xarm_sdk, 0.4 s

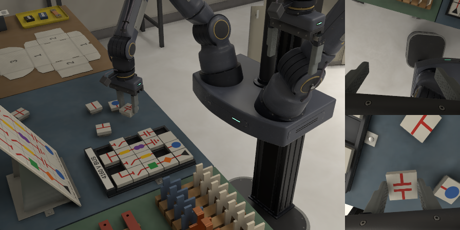R 442 -197 66, 0 0 -100, 33 -94 0, 47. L 281 321 395, 0 0 -100, 0 -100 0, 110. Base. Camera 1010 849 850, -48 -66 -57, -80 60 -4
right.set_servo_cartesian([441.8, -196.6, 65.5, -179.9, -0.2, 19.4])
right.set_gripper_position(363)
left.set_servo_cartesian([281.2, 320.7, 394.9, -180.0, 0.1, 0.0])
left.set_gripper_position(850)
base.move(0.0, 0.0, 0.0)

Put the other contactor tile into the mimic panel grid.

right.set_servo_cartesian([455.1, -96.0, 81.2, -180.0, 0.0, 6.7])
right.set_gripper_position(285)
left.set_servo_cartesian([281.9, 321.1, 394.7, -180.0, 0.0, 0.0])
base.move(0.1, 0.0, 0.0)
